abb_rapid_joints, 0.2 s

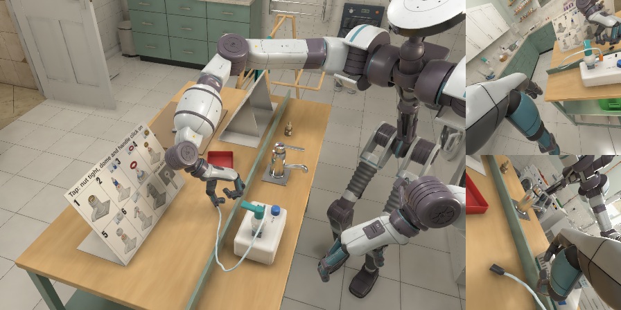R joints 124 41 -121 74 -33 86 38, 720 -236 88, 3 31 -95, -89 43 12, 10, tips 24 36 133, 26 79 135, 9 54 93. L joints 97 57 -61 107 75 -68 13, 752 229 233, 0 0 -100, -83 56 0, 119, tips 22 14 152, 30 -130 154, 6 -130 154. Torso joints 447. Base. Camera 1320 396 985, -55 -56 -62, -72 70 0
T_ROB_R: MoveAbsJ [123.5,40.9,-120.7,73.7,-32.6,85.5,38.3], vmax, fine, tool0;
T_ROB_R: g_MoveTo 9.9;
T_ROB_R: Set_thumb [23.6,36.4,133.3];
T_ROB_R: Set_index [26.1,79.3,135.4];
T_ROB_R: Set_middle [8.6,54.2,92.9];
T_ROB_L: MoveAbsJ [96.6,56.9,-61.0,106.8,75.0,-68.5,12.6], vmax, fine, tool0;
T_ROB_L: g_MoveTo 119.0;
T_ROB_L: Set_thumb [21.5,13.6,151.9];
T_ROB_L: Set_index [29.9,-129.6,153.6];
T_ROB_L: Set_middle [5.8,-130.2,154.5];
Set_torso [446.9];
Set_base [0.0,0.0,0.0];

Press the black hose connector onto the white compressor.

T_ROB_R: MoveAbsJ [123.6,36.1,-123.8,68.9,-35.4,90.8,41.8], vmax, fine, tool0;
T_ROB_R: g_MoveTo 9.5;
T_ROB_R: Set_thumb [23.7,36.3,133.2];
T_ROB_R: Set_index [25.7,79.8,135.6];
T_ROB_R: Set_middle [8.6,54.2,93.1];
Set_base [0.1,0.0,0.0];
